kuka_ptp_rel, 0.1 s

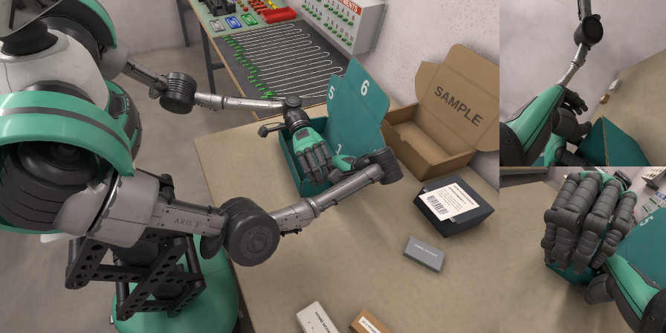R joints 49 15 -27 50 66 -88 -75, 546 -131 27, -10 1 -99, 5 100 0, 3, tips 16 39 122, 22 58 125, 4 57 123, -12 56 121, -27 55 109. L joints 40 3 -37 58 107 -69 -112, 482 -140 99, 13 -75 -64, 39 63 -66, 22, tips 15 -29 124, 21 -65 126, 4 -66 125, -13 -66 121, -27 -68 109. Torso joints 341. Base. Camera 189 -517 693, 20 62 -76, 94 -34 -4

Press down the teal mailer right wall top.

R: PTP_REL {A1 0.14, A2 -0.06, A3 0.00, A4 -0.32, A5 0.01, A6 0.03, A7 -0.16}
R: GRIP(0.0)
L: PTP_REL {A1 0.03, A2 -0.36, A3 0.10, A4 -1.17, A5 0.05, A6 -0.21, A7 -0.95}
L: GRIP(22.0)
